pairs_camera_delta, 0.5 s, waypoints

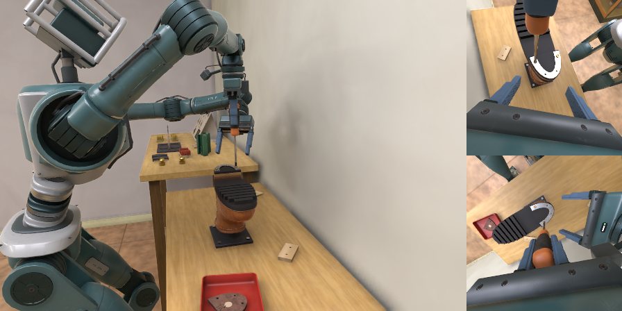R 4 -106 905, 4 97 24, 7 -25 97, 27. L -2 -16 998, -15 93 -34, -95 -4 29, 90. Base. Camera 469, -3 -97 -23

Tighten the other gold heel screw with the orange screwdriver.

R: position x=+0 y=+2 z=+1 rotation rx=+1.8 ry=+59.1 rz=+14.8 grip=-27 | L: position x=+0 y=+0 z=+0 | base forward=+0 left=+0 turn_left=+0.0
